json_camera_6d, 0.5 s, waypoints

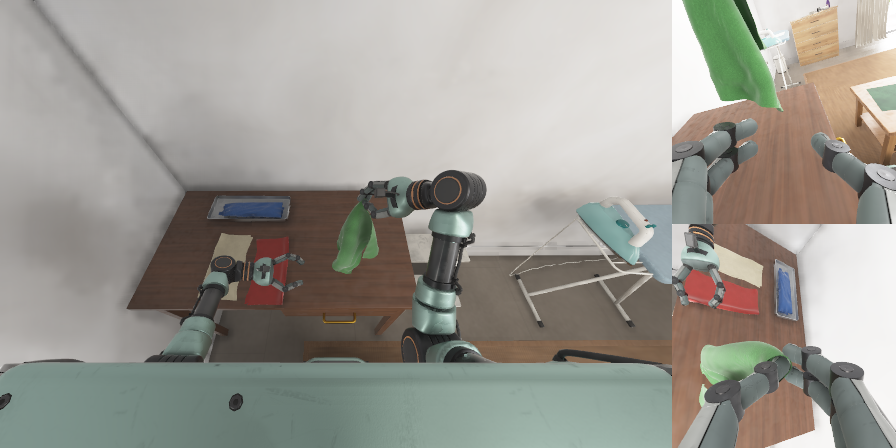R 78 -59 585, -58 -1 81, 0 -100 -1, 0, tips 0 -3 145, 12 7 148, -12 7 147. L -126 165 766, 94 9 33, 0 96 -27, 50, tips 0 34 146, 12 -33 147, -12 -32 147. Base. Head 0 55. Camera 1693, 0 -57 -82
{"right": {"position": [0.078, -0.059, 0.585], "rotation": [-0.814, 0.000, -0.581, 0.003, -1.000, -0.005], "gripper": 0.000, "thumb": [0.000, -0.003, 0.145], "index": [0.012, 0.007, 0.148], "middle": [-0.012, 0.007, 0.147]}, "left": {"position": [-0.126, 0.165, 0.766], "rotation": [0.338, -0.249, -0.907, -0.002, 0.964, -0.266], "gripper": 0.050, "thumb": [0.000, 0.034, 0.146], "index": [0.012, -0.033, 0.147], "middle": [-0.012, -0.032, 0.147]}, "base": [0.000, 0.000, 0.000], "head": [0.001, 0.959]}

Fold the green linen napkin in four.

{"right": {"position": [0.076, -0.060, 0.586], "rotation": [-0.809, -0.051, -0.586, 0.040, -0.999, 0.031], "gripper": 0.000, "thumb": [0.000, 0.010, 0.139], "index": [0.012, -0.006, 0.142], "middle": [-0.012, -0.003, 0.142]}, "left": {"position": [-0.126, 0.165, 0.766], "rotation": [0.338, -0.249, -0.907, -0.002, 0.964, -0.266], "gripper": 0.049, "thumb": [0.000, 0.034, 0.145], "index": [0.012, -0.033, 0.147], "middle": [-0.012, -0.033, 0.147]}, "base": [0.000, 0.000, 0.000], "head": [0.002, 0.959]}
